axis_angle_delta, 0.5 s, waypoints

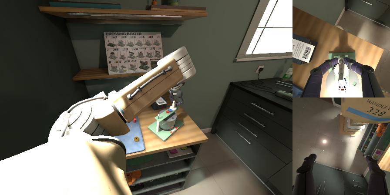R 256 -203 426, 0 0 -100, 0 100 0, 126, tips 0 -74 146, 0 74 147. L 533 501 158, 34 8 -94, 21 -98 -1, 10, tips 0 13 145, 0 -14 146. Base. Head 61 31. Camera 63 80 567, 42 75 -52, 87 -49 0

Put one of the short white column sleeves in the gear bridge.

right position: 0.0 0.0 0.0; rotation: 0.63 -0.78 -0.01 0.1; index: 0.0 0.0 0.0
left position: 0.0 0.1 -1.3; gripper: 0.0; thumb: 0.0 -0.9 -0.4; index: 0.0 1.4 -0.6
base: 0.0 0.0 0.0
head: 0.0 -0.2
